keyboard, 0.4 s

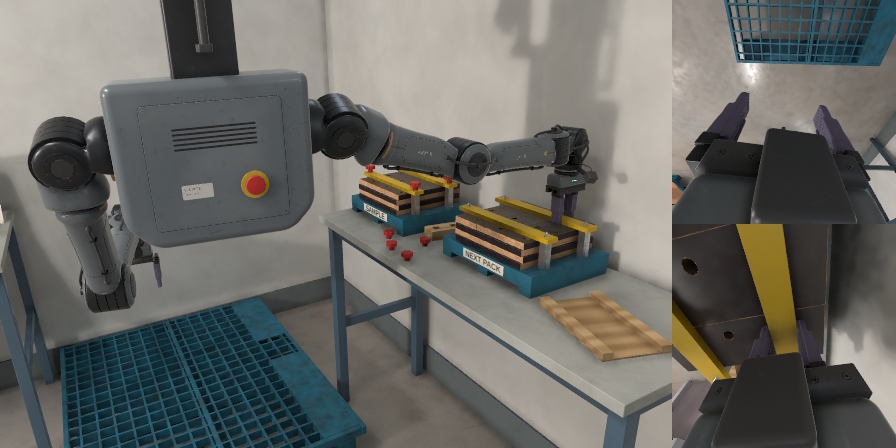R 593 503 1383, 0 100 0, 89 0 45, 35. L -591 653 1384, 0 100 0, 95 0 30, 94. Base. Camera 1501, -2 34 94, 100 5 0

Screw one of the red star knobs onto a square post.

R> r1 z13
